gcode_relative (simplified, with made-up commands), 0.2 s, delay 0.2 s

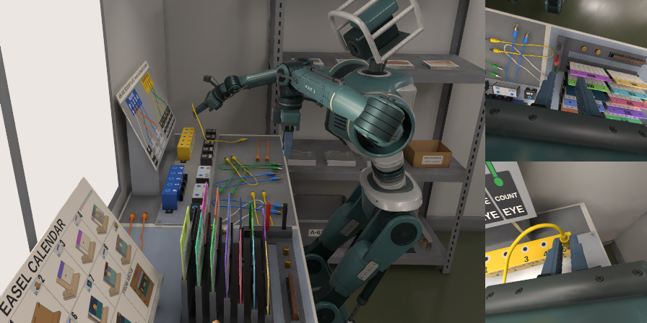R 635 -509 151, 75 -20 -63, -11 -98 17, 13. L 309 254 301, 0 0 -100, 0 100 0, 32. Base. Camera 427 1469 807, 0 -91 -41, -100 -1 2

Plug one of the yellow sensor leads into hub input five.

T1 G91 G1 X16.5 Y-3.2 Z-8.1 A0.5 B0.1 C0.1 S6.3
